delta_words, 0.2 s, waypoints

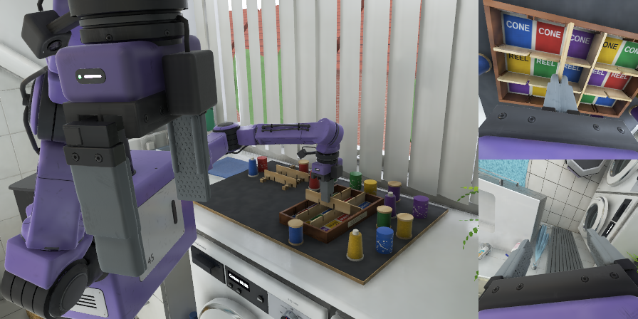R -66 128 255, 0 100 0, 32 0 95, 94. L 237 535 1111, -1 100 0, 76 0 65, 3. Base. Camera 622, -2 33 94, 100 7 0

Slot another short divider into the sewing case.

R right 0 L down 13 tipaway 0 close 3 B500500500
